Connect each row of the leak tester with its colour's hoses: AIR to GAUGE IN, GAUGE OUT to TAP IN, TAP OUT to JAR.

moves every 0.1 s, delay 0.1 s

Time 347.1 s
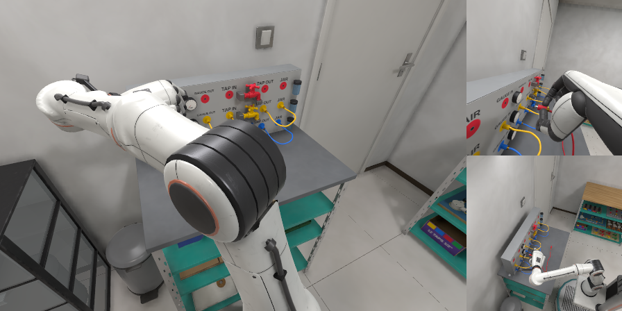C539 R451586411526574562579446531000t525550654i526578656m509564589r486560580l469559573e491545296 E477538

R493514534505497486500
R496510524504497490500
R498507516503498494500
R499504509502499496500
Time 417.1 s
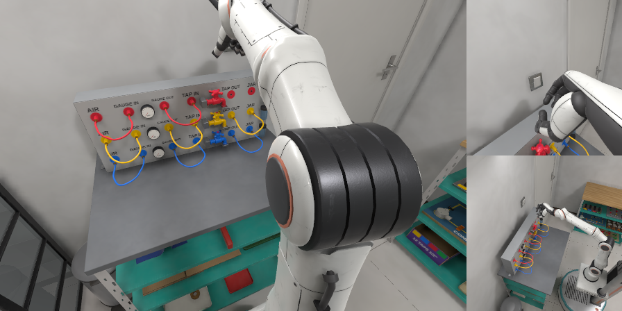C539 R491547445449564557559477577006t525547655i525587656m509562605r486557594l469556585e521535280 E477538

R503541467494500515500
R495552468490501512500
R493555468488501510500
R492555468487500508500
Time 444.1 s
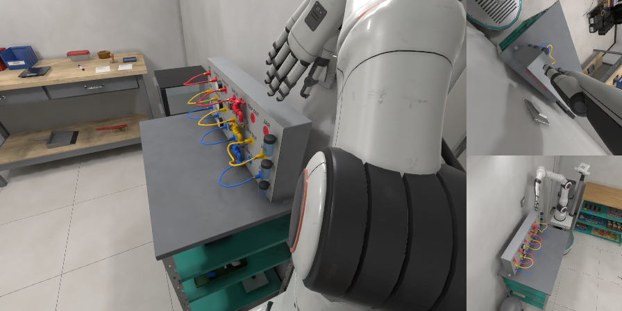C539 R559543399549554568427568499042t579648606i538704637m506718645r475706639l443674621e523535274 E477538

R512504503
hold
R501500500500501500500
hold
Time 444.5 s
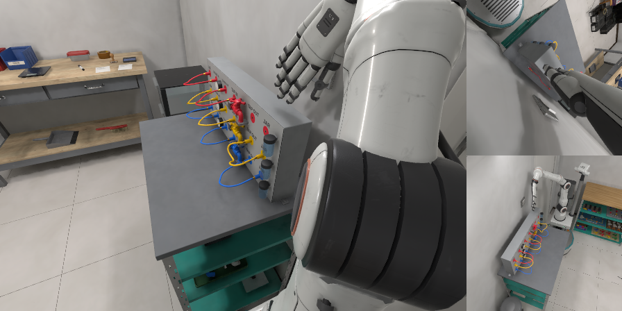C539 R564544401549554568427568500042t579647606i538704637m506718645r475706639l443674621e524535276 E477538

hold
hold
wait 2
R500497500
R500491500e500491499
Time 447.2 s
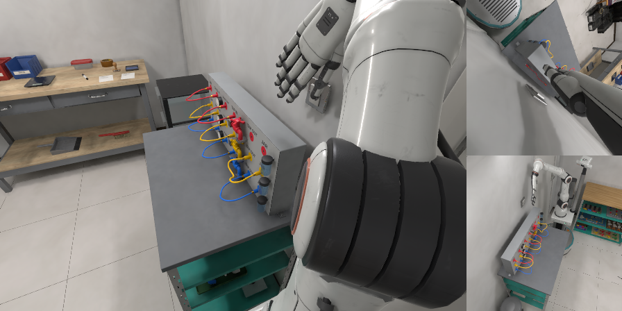C539 R564544401550553568427568500042t579647606i538704637m506718645r475706639l443674621e524535276 E477539

R500474499e501479502
R500475500e501479502
R500479500e500479500
R500483500e499479497
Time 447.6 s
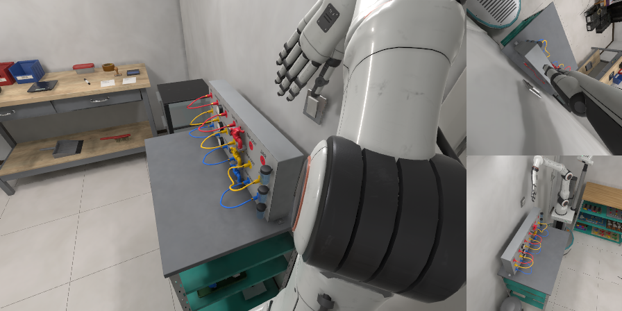C539 R564543401550554568427568500042t579647606i538704637m506718645r475706639l443674621e524535277 E477538

R500488499e498482495
hold
hold
hold
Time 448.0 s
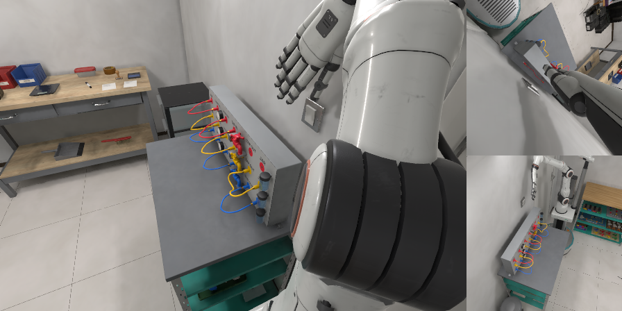C539 R564545401550554568427568500042t579647606i538704637m506718645r475706639l443674621e524535275 E477538

hold
hold
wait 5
R500498500
R500492500e500493500
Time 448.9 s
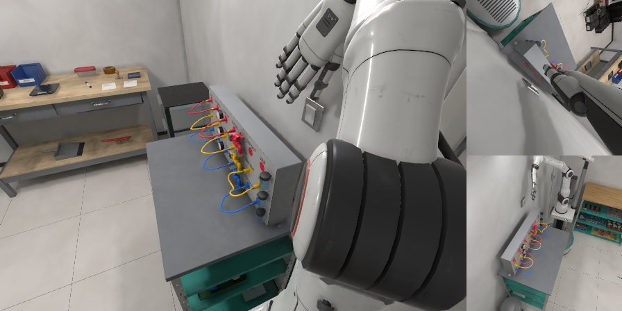C539 R564544401550553568427568500042t579647606i538704637m506718645r475706639l443674621e524535276 E477538

R500484500e500484499
R500477499e500479500
R500474499e501479502
R500474499e501479502
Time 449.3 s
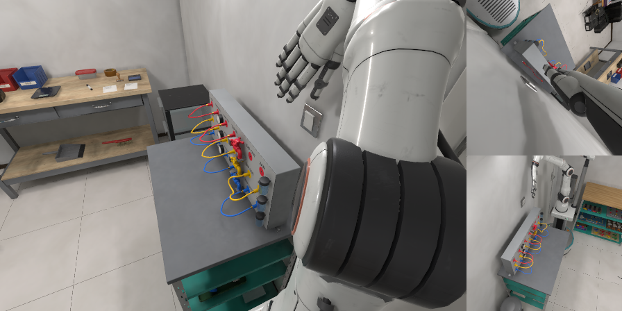C539 R564543401550554568427568500042t579647606i538704637m506718645r475706639l443674621e524535276 E477538

R500478500e500479500
R500482500e499479498
R500488500e498482496
hold
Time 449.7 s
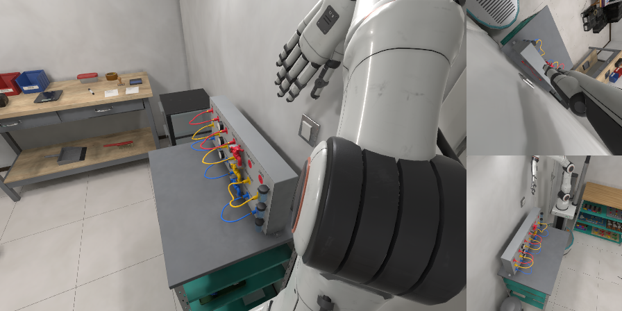C539 R564544401550554568427568500042t579647606i538704637m506718645r475706639l443674621e524535276 E477538

hold
hold
hold
hold
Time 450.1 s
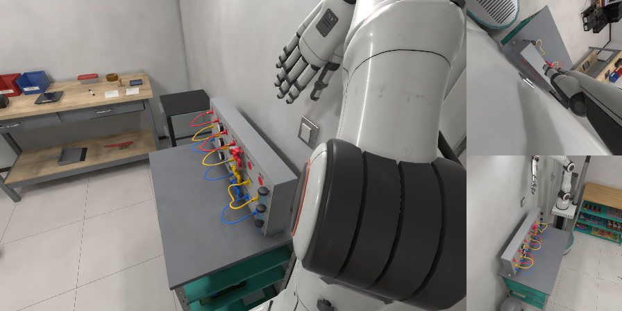C539 R564544401550553568427568500042t579647606i538704637m506718645r475706639l443674621e524535276 E477538

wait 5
R503514501500501499500
R507530503499503498500
R510542505498504497500
R511548507497504497500
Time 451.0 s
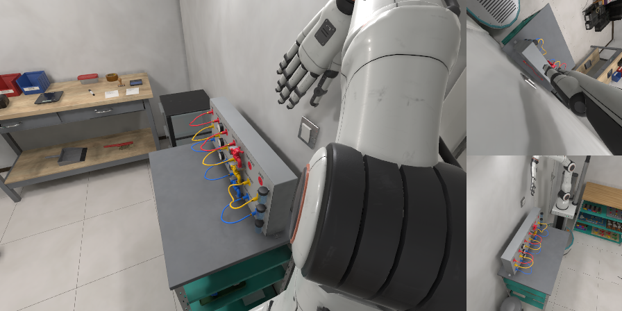C539 R566553402553553566428570502042t579647606i538704637m506718645r475706639l443674621e523535273 E477538

R512552508497505497500
R512553508498505497500
R511554509498505497500
R509553510497505496500
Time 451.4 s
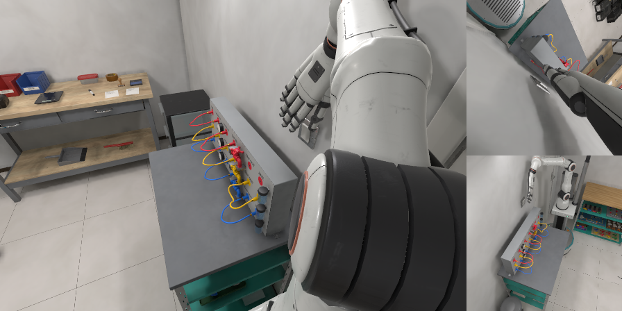C539 R572575405561552560432573505042t579647606i538704637m506718645r475706639l443674621e523535272 E477538

R506554512496505496500
R502553512496504497500
R497552515495503497500
R493549520494503496500
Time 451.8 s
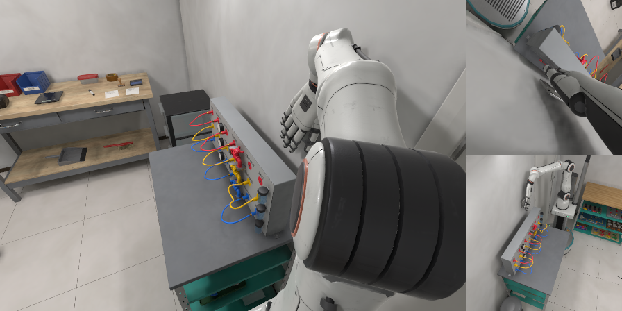C539 R574599410569552551437578506042t579647606i538704637m506718645r475706639l443674621e524535280 E477538

R488541532494503493500
R485533541494503491500
R488534541494503492500
R493541535495502493500
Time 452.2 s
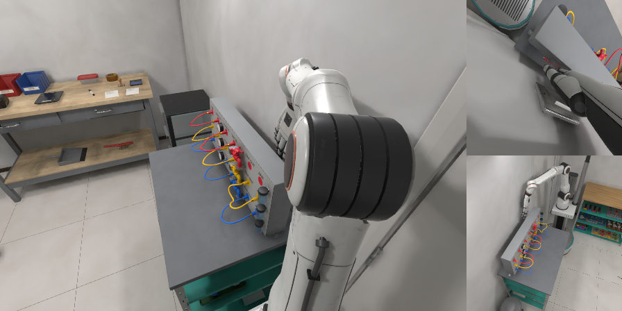C539 R570616424577548542446584502042t579647606i538704637m506718645r475706639l443674621e525540302 E477538

R498547525495500495500
R499552518495498497500
R501552511495498499500
R501553506495498500500
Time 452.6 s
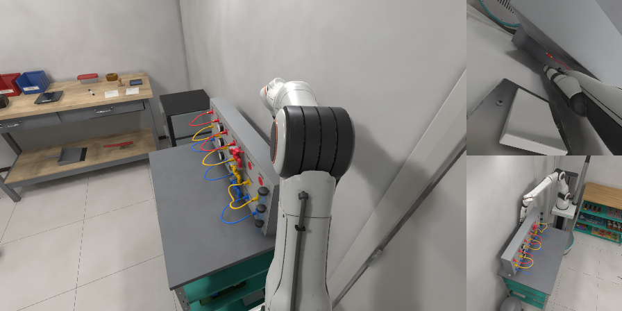C539 R569637434581546537452588495042t579647606i538704637m506718645r475706639l443674621e525549318 E477538

R500553502494497502500
R498550498493497504500
R495540496493498508500
R492528495494498511500
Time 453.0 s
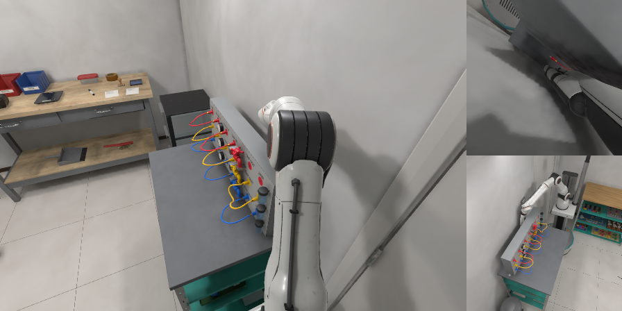C539 R568660434578552534450585485042t579647606i538704637m506718645r475706639l443674621e527556328 E477538

R492518495496498511500
R493514497497499508500
R496512498499499504500
R498511498
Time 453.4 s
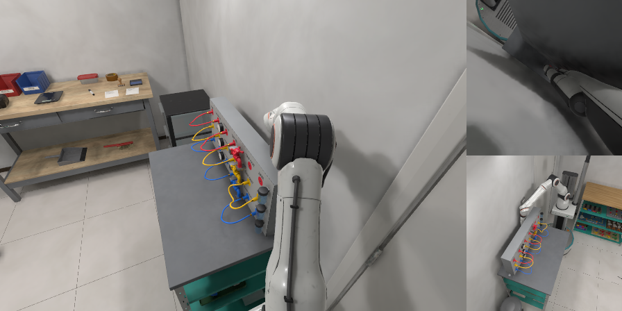C539 R564669433570564532440577479042t579647606i538704637m506718645r475706639l443674621e529558330 E477538

R499506498
hold
hold
hold
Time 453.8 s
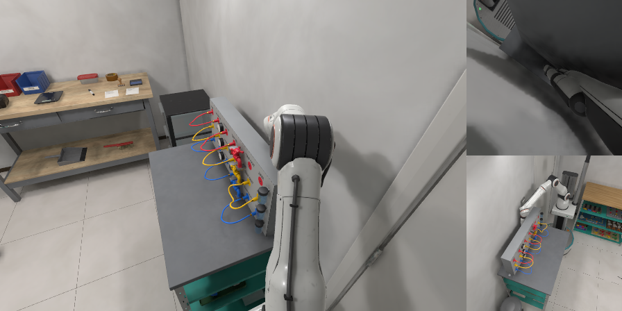C539 R564671433570564533439577479042t579647606i538704637m506718645r475706639l443674621e529558331 E477538

hold
hold
R501497499
hold
hold
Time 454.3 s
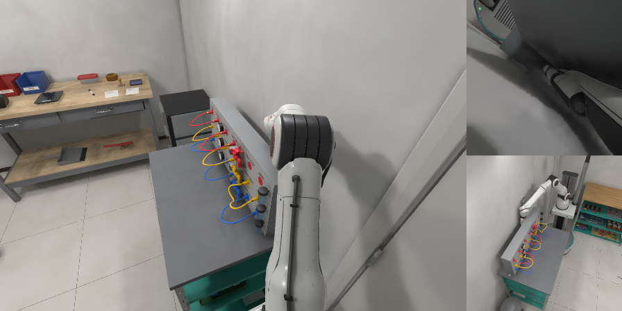C539 R564671433570564533439577479042t579647606i538704637m506718645r475706639l443674621e529558330 E477538

hold
R500500498
R500502498
R500503499
hold
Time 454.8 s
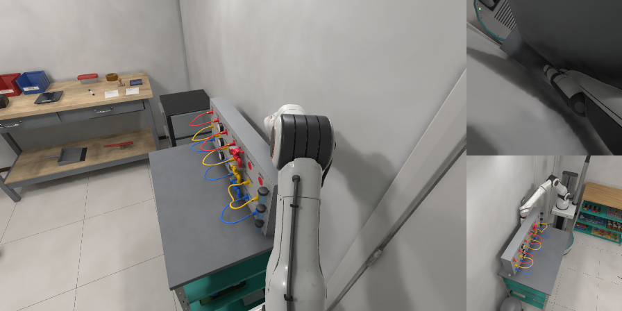C539 R564672432570564533439577479042t579647606i538704637m506718645r475706639l443674621e529558331 E477538

R501499496
R503498490500500499500
R507499483
R511499476
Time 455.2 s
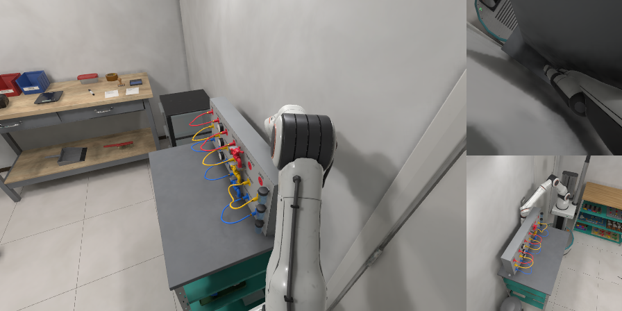C539 R566672429570563533440577479042t579647606i538704637m506718645r475706639l443674621e529556328 E477538

R514499468500500499500
R516499462499500498500
R518499458
R519499457499501498500m501500500
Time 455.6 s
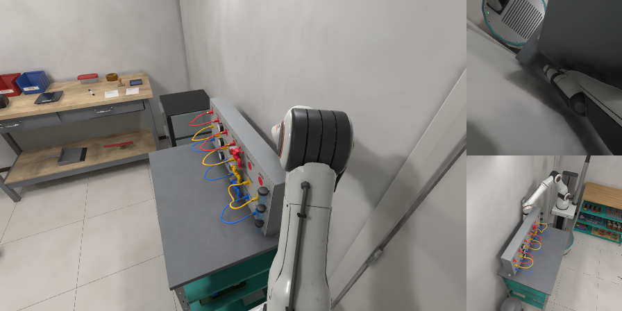C539 R573672414571562533441578479042t579647606i538704637m505718645r475706639l443674621e531549318 E477538

R520499456499501498500
R519499458498500498500m502500500
R520499457498500497500
R519499457
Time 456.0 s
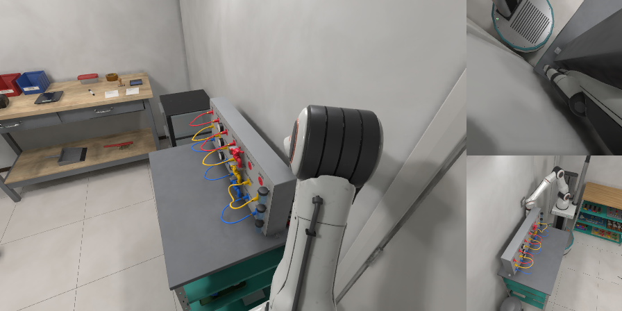C539 R581671396572561532443579478042t579647606i538704637m505718645r475706639l443674621e531543307 E477538

R517500460499501498500
R514500466498501497500
R511500474
R508500481m503500500
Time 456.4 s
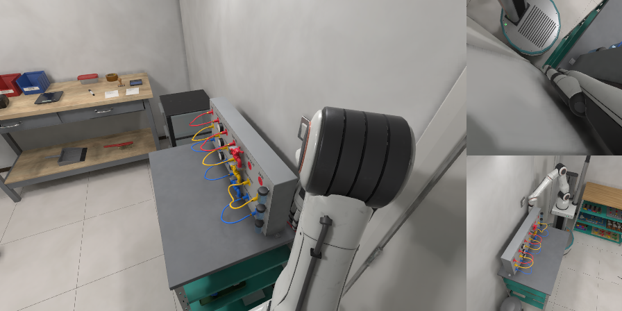C539 R588671381573560532444580478042t579647606i538704637m505718645r475706639l443674621e531539297 E477538

R506500488
R502500494499500498500m503501500
hold
hold
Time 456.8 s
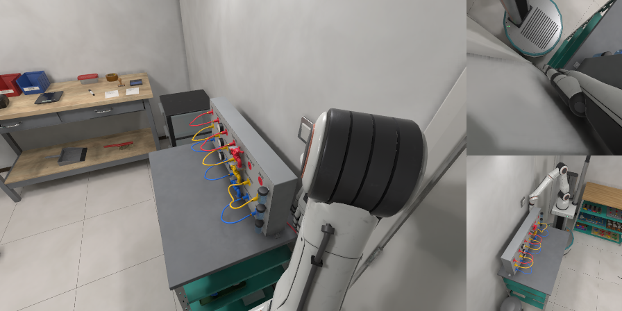C539 R589670378574560531444580478042t579647606i538704637m506717646r475706639l443674621e531539295 E477538

Rm503503496
R500498500m503504494
R500494500m502504494
R500487501
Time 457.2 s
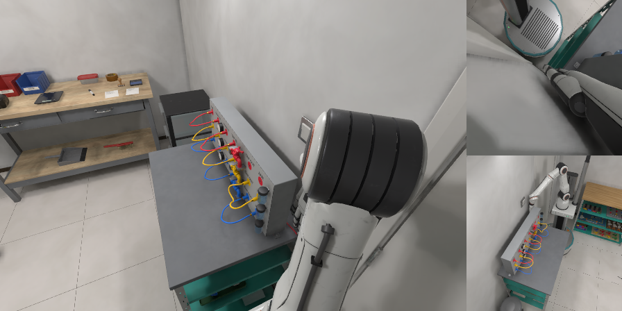C539 R589669378574560531444580477042t579647606i538704637m509717646r475706639l443674621e531539295 E477538

R499480501m498502497
R500476493501500499500
R502474479503501498500m498502497
R502472465503501497500
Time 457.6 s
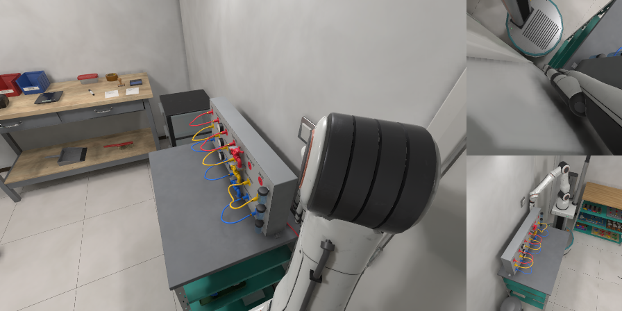C539 R590660374575558532446581479041t579647606i538704637m507715648r475706639l443674621e528536285 E477538

R501468456503501497500
R497460461501503498500m500504495
R493449475499504500500m500504495
R488441490497505502500
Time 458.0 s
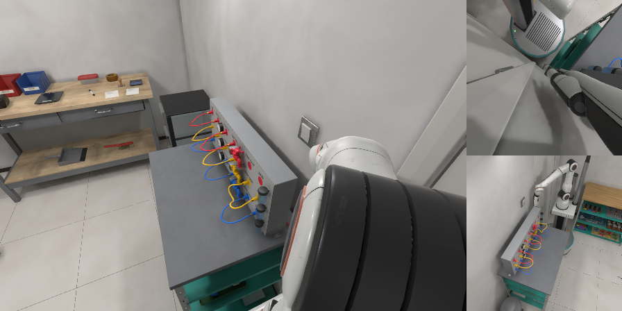C539 R589642359576556532447583482041t579647606i538704637m506715649r475706639l443674621e519535263 E477538

R483439498497505504500m500504495
R478441502497506506500
R473442503498506508500
R469446502498506510500m500502497
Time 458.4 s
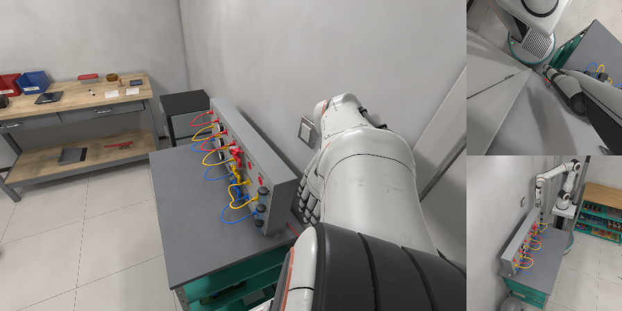C539 R579617358572565526438576482041t579647606i538704637m506717647r475706639l443674621e517537256 E477538

R465448501499506512500m500502497
R460452501501508515500
R455457501502511518500
R452465503502515521500
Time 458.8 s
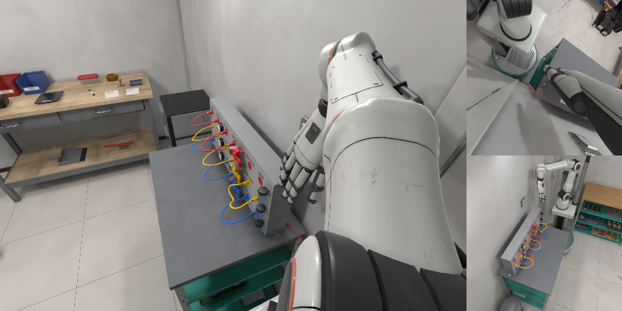C539 R561597358558579520421560490040t579647606i538704637m506714649r475706639l443674621e517537256 E477538

R451472507502520525500m500504495
R462481508502518521500
R482491505501510510500
Rm500504495
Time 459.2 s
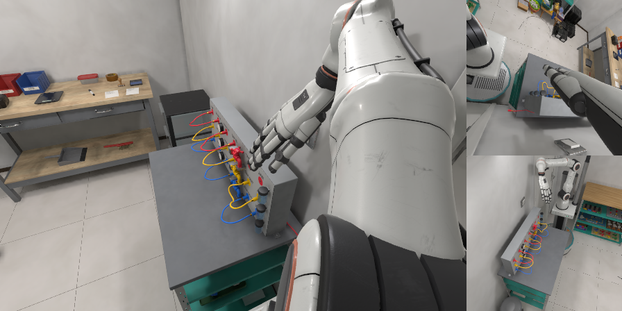C539 R545589359538592510408537511041t579647606i538704637m506715649r475706638l443674621e518536258 E477538

hold
hold
Rm500502497
R500500501m500502497
R500501502m500502497
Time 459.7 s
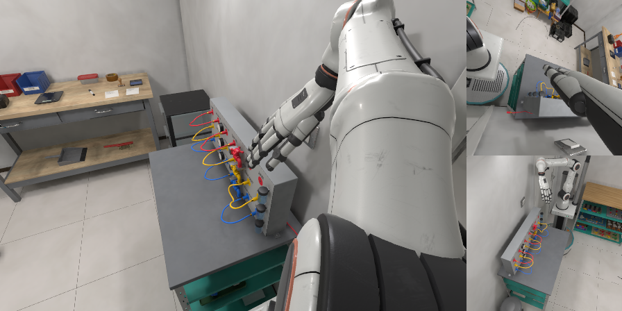C539 R545589359538592510408537511040t579647606i538704637m506714650r475706638l443674621e518536258 E477538

Rm500504495
hold
hold
R500500500t504498501i499497503m500502497
Rt526474516i495486515m499471521r500488512l500498502
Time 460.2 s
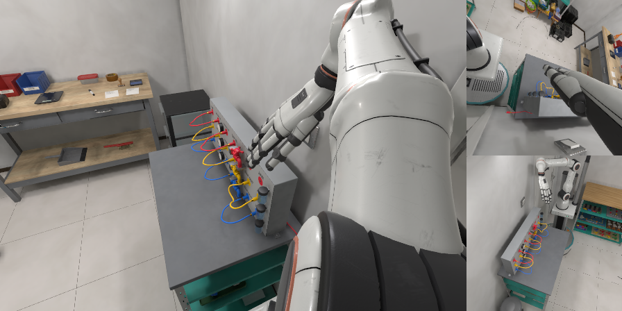C539 R545589360538592510408537511041t579647606i538704637m506715649r475706638l443674621e518536259 E477538

Rt529434542i489471526m499402527r503437532l504469522
Rt498395562i487460529m501360482r508374508l516411520
Rt438377554i490463522m503392437r510373444l524390476
Rt424405528i495474513m502453433r507426430l519423441
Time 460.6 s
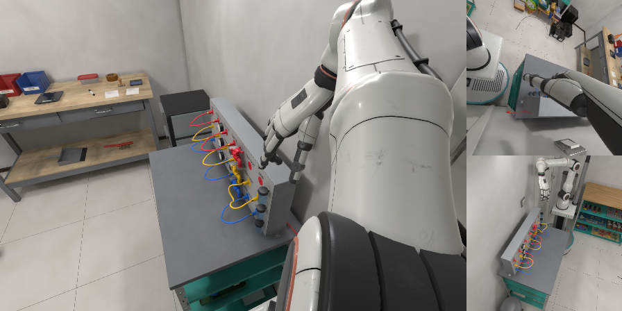C539 R545590360538592510408537511043t599561662i525667668m507584656r481598662l455605647e518536258 E477538

Rt441452506m501491469l514475452
Rt474478496m501498490r501498489l506498482
Rt488491497r500500492l502501493
R489492502501504506500t494503499i500496501r500501494l501501495
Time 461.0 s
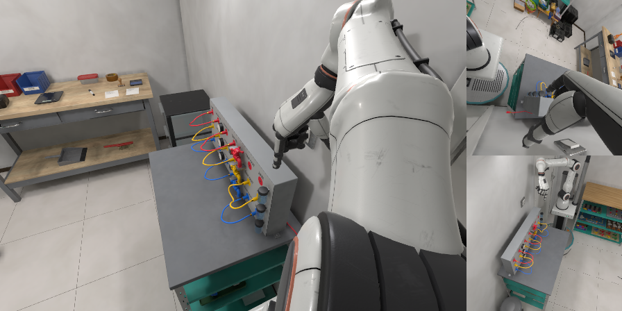C539 R545589360538592510408537511095t526488677i522647677m509562607r486556599l470554589e518536259 E477538

R469479506503511515500t497513500i500490501
R456469509503516520500t499515501i500488501r500501499
R451466510503515521500t500513500i500490499
R450468512502513520500t500513500i500490499
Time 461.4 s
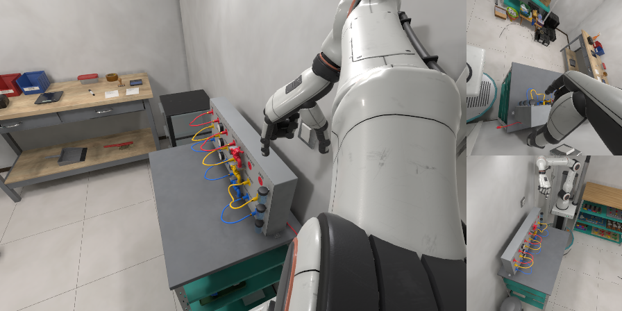C539 R530580363519598508405516528076t522500677i522634678m509562606r486557594l470556585e518536258 E477538

R450470514502513519500t500513500i500489500
R449474517502513520500t500512500i500487500
R449477521503513521500t500510498i500487499
R450482525503513521500t500509494i500488493
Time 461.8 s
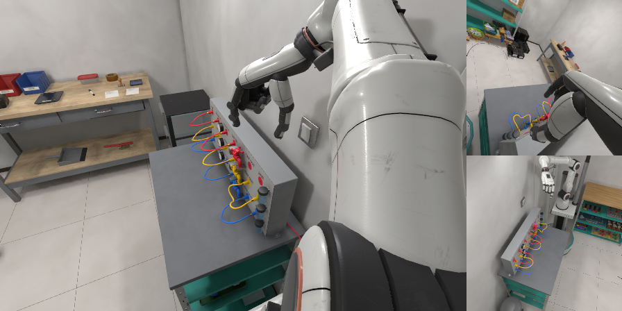C539 R507568369493599508412490546052t522516677i522619678m509562606r486557594l470556585e519536257 E477538

R450485527503513521500t500509487i500488484
R450487529503513521500t501508485i502488481
R450489529503513521500t500503492i502490487
R450492529504514520500t501506491i502490495
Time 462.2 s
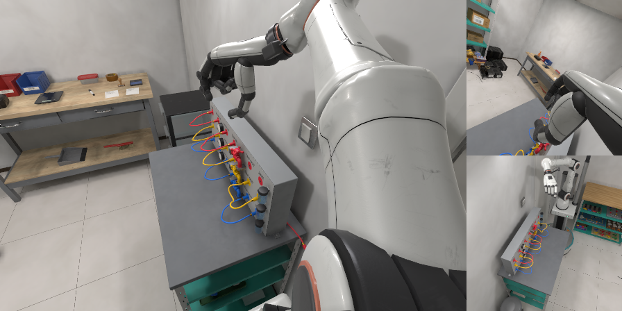C539 R484561382467594513428467561031t522529662i523601659m509562606r486557594l470556585e521536257 E477538

R449493529504514520500t502510494
R452493527504513519500t502511495i501495500
R458494524504512516500i500496500
R465496519504511513500t500505500
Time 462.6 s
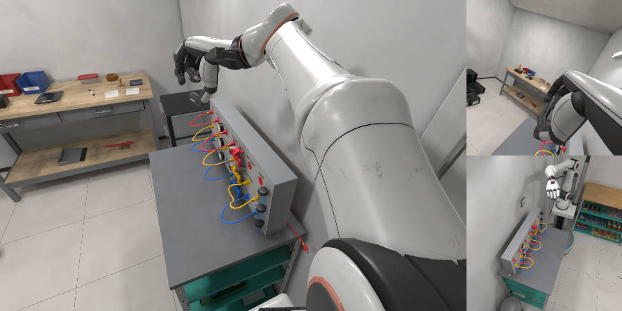C539 R462558394447582522452450572016t524539655i525592657m509562606r486557594l470556585e524536257 E477538

R472497515503509511500t500502500
R482498510502506508500t500502500
R492499505t500499499i500497499l500500499
Rt500505497i501492497m500500497r500500497l500500497
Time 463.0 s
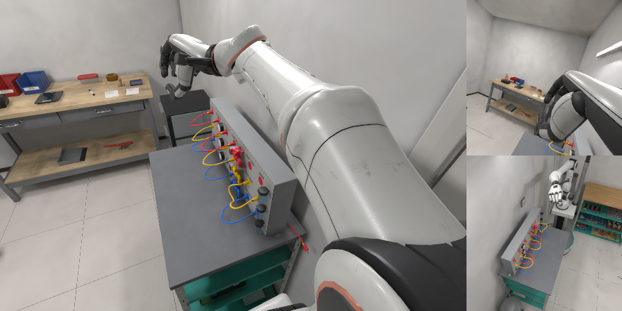C539 R451557400440574530466443575012t524543655i524590657m509561606r486557594l470556585e525536258 E477538

Rt500501499i500498499m500501500r500500499l500500499
Rt500500501i499502501m500500501r500500501l500500501
Ri499504501
hold
